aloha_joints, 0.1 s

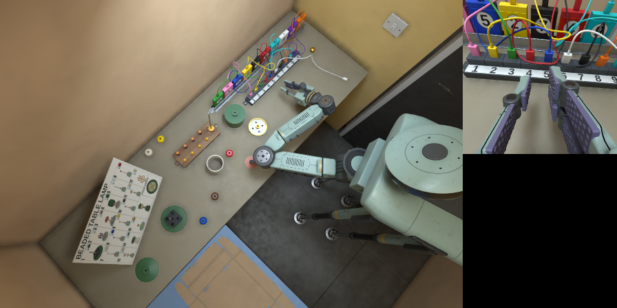R joints -24 75 86 143 -21 -108 92, 635 -271 95, 84 -22 -50, -21 -97 7, 23. Torso joints 605. Base. Camera 563 445 1440, 10 -21 -97, -87 -49 1
[-0.420, 1.303, 1.500, 2.491, -0.365, -1.886, 1.610, 0.19, 0.605, 0.000, 0.000, 0.000]

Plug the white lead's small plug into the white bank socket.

[-0.325, 1.339, 1.457, 2.461, -0.494, -1.945, 1.541, 0.19, 0.606, 0.000, 0.000, 0.000]
